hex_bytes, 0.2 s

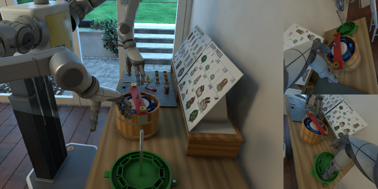R -100 406 543, 0 100 0, 78 0 63, 104, tips 9 -10 133, 25 112 135, 6 113 135, -11 113 131. L -31 439 930, 0 100 0, -56 0 83, 99, tips 9 6 134, 25 -108 136, 7 -110 136, -11 -43 72. Base. Camera 1463, 1 50 87, 100 -2 0

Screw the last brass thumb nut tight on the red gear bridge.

8008008008008008000008008008008008008008008008008008008008088038137FD8036E537B8137AA7FE7FF8647FE7FF85C7FD800800800800800800
